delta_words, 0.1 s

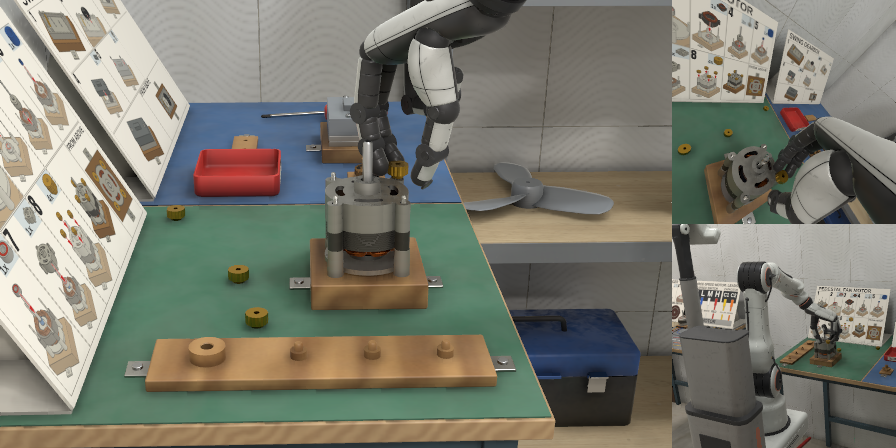R 72 323 925, -1 100 0, -63 -1 78, 30, tips 22 43 176, 34 92 179, 9 95 179, -14 57 94, -30 55 84. Camera 450, 0 39 92, 100 0 0

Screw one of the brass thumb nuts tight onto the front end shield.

R right 10 down 1 away 7 tipaway 0 close 4t500500500i500498500m499491497r500500500l501500500
